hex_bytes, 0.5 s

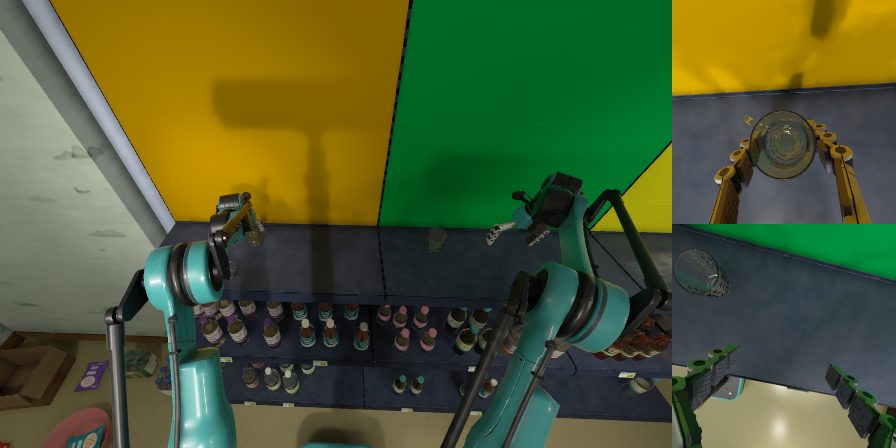R 568 640 591, 0 98 17, 100 0 -3, 116. L -336 731 751, -7 87 49, 99 0 14, 64. Camera 799, 0 69 73, 100 0 0

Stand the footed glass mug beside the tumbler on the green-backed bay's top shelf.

8037FA8008008008000008BDA9558F7DE80F82E882
